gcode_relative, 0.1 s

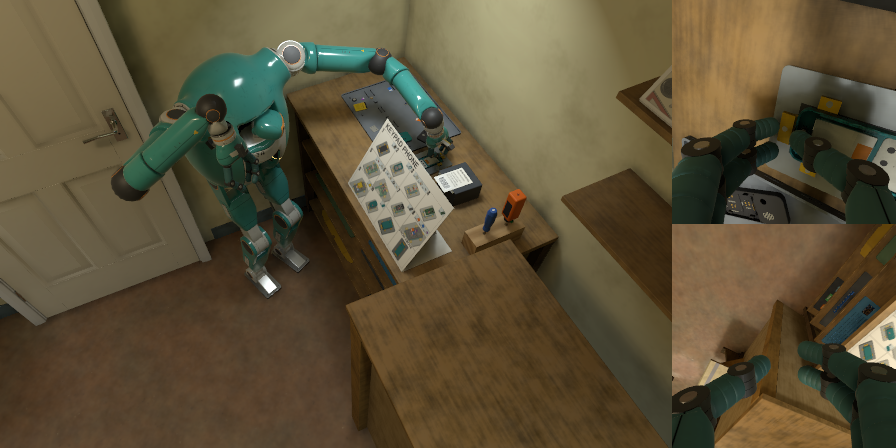R 392 -255 1235, 26 2 -97, -23 97 -4, 22, tips 0 -20 145, 12 19 146, -12 19 147. L 537 506 856, 6 35 -94, -18 -92 -35, 8, tips 0 13 146, 12 -12 146, -12 -12 147. Base. Camera 1195 -707 2275, -42 40 -82, 73 69 -3

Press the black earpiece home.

T1 G91 G1 X0.0 Y0.0 Z0.0 A0.0 B0.0 C0.0 S22.2
T2 G91 G1 X-5.0 Y-1.0 Z3.9 A-4.4 B1.0 C0.0 S12.7
T2 M100 (thumb) 0.0 1.8 -0.4
